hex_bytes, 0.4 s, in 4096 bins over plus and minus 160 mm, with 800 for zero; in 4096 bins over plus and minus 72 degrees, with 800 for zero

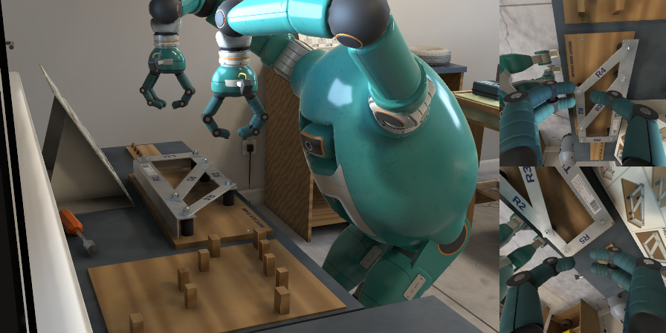R -193 327 1496, 0 100 0, -97 0 26, 19, tips 0 -19 129, 12 17 131, -12 18 131. L -27 326 1221, 0 100 1, -96 0 -28, 19, tips 0 18 129, 12 -18 130, -12 -17 130. Base. Camera 504, 0 30 95, 100 -1 0

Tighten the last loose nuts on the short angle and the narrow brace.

done
